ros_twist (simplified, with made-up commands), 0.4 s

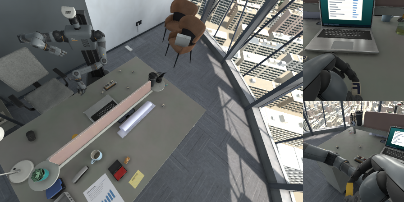R 372 -122 380, -57 24 -79, 56 82 -15, 11, tips 17 27 124, 25 65 125, 6 45 64, -14 43 57. L 674 -52 67, 42 -41 -81, -55 -82 14, 11, tips 16 -26 123, 25 -64 125, 6 -44 67, -13 -41 60. Base. Camera 1590 454 1358, -48 18 -86, 19 98 10

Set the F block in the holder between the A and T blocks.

right_twist: {linear: {x: 0.000, y: 0.000, z: 0.000}, angular: {x: 0.00, y: 0.00, z: 0.00}}
right_gripper: {position: 0.000}
right_thumb: {thumb_x: 0.000, thumb_y: 0.000, thumb_z: 0.000}
right_index: {index_x: 0.000, index_y: 0.000, index_z: 0.000}
right_middle: {middle_x: 0.000, middle_y: 0.000, middle_z: 0.000}
right_ring: {ring_x: 0.000, ring_y: 0.000, ring_z: 0.000}
left_twist: {linear: {x: -0.081, y: 0.193, z: 0.080}, angular: {x: -0.01, y: -0.01, z: -0.05}}
left_gripper: {position: 0.000}
left_thumb: {thumb_x: 0.000, thumb_y: 0.000, thumb_z: 0.000}
left_index: {index_x: 0.000, index_y: 0.000, index_z: 0.000}
left_middle: {middle_x: 0.000, middle_y: 0.000, middle_z: -0.004}
left_ring: {ring_x: 0.000, ring_y: -0.003, ring_z: -0.002}
cmd_vel: {linear: {x: 0.000, y: 0.000}, angular: {z: 0.000}}
